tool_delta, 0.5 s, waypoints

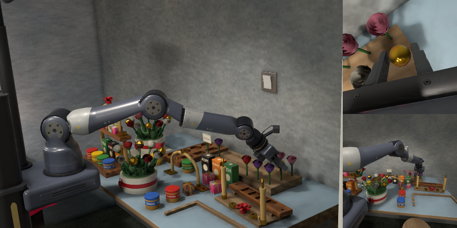R 375 644 1599, 64 75 16, 24 0 -97, 39. Base. Camera 1557, -2 25 97, 100 7 0

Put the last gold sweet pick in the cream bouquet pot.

R500500499500500500487 B500500500
